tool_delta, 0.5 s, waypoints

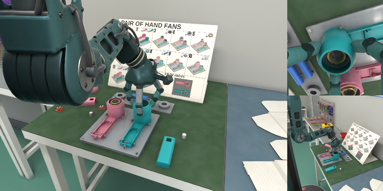R -5 354 525, 2 100 1, -93 3 -38, 51, tips 0 -32 151, 31 18 151, -30 17 151. Base. Camera 422, 0 51 86, 100 0 0

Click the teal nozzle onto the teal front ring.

R500502498499501500503t500497501i501500501m499500501 B500500500
